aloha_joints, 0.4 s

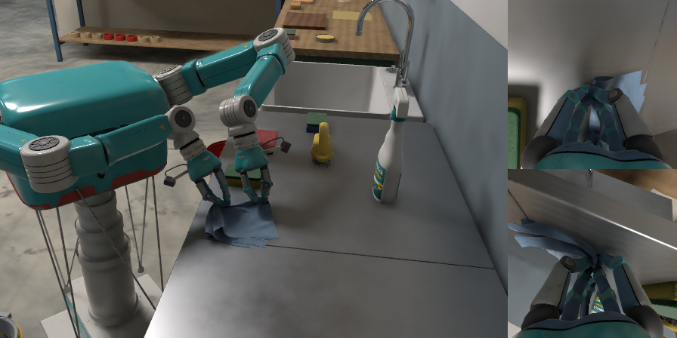R joints 103 8 -70 83 57 -83 -7, 485 156 22, 58 21 -79, -27 96 6, 0, tips 0 -6 122, 9 0 123, 0 4 126, -4 0 124. L joints 114 69 -101 114 -97 62 87, 530 231 24, 46 -2 -89, 86 26 44, 0, tips 0 6 123, 8 0 126, 0 -7 123, -8 0 122. Torso joints 297. Camera 1265 -362 653, -68 53 -50, 60 80 2
[1.998, 1.206, -1.763, 1.994, -1.689, 1.080, 1.513, 0.00, 0.000, 0.006, 0.123, 0.008, 0.000, 0.126, 0.000, -0.007, 0.123, -0.008, 0.000, 0.122, 1.797, 0.140, -1.221, 1.447, 0.987, -1.449, -0.128, 0.00, 0.000, -0.006, 0.122, 0.009, 0.000, 0.123, 0.000, 0.004, 0.126, -0.004, 0.000, 0.124, 0.297]

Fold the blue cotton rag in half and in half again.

[1.989, 1.230, -1.766, 2.031, -1.726, 1.064, 1.539, 0.00, 0.000, -0.026, 0.094, -0.036, 0.000, 0.074, 0.000, 0.034, 0.077, 0.030, 0.000, 0.081, 1.801, 0.126, -1.233, 1.455, 0.970, -1.461, -0.105, 0.00, 0.000, 0.023, 0.096, -0.031, 0.000, 0.080, 0.000, -0.044, 0.072, 0.036, 0.000, 0.076, 0.297]
